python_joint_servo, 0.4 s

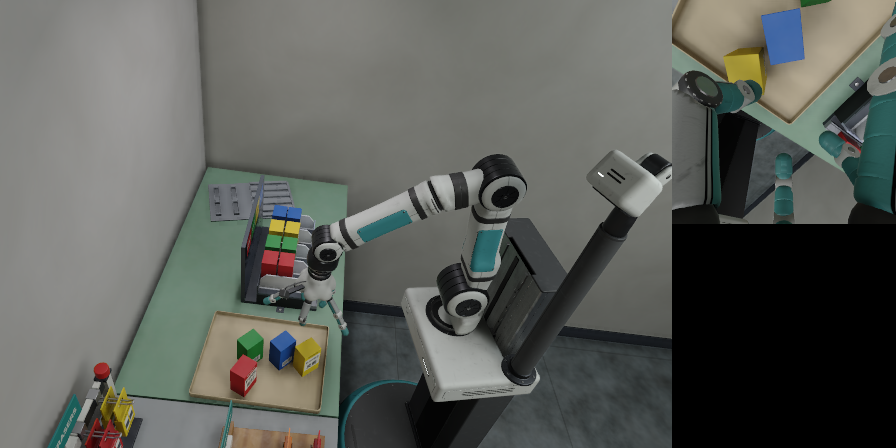R joints 5 -1 127 -1 50 113, 458 -39 197, 7 -2 -100, -46 -89 -1, 71, tips 0 -44 147, 109 -35 132, 26 35 146, -25 35 147, -112 -37 129. Torso joints 683. Base. Camera 654 774 1228, -21 -73 -65, -98 16 13
arm.servo_j([0.091, -0.024, 2.222, -0.019, 0.869, 1.965])
arm.gripper.move(0.071)
arm.move_thumb(0.000, -0.044, 0.147)
arm.move_index(0.109, -0.035, 0.132)
arm.move_middle(0.026, 0.035, 0.146)
arm.move_ring(-0.025, 0.035, 0.147)
arm.move_little(-0.112, -0.037, 0.129)
torso.move(0.683)
base.move(0.000, 0.000, 0.000)

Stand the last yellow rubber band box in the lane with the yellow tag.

arm.servo_j([-0.024, 0.101, 2.244, -0.008, 0.793, 2.591])
arm.move_index(0.112, -0.036, 0.129)
arm.move_ring(-0.025, 0.034, 0.147)
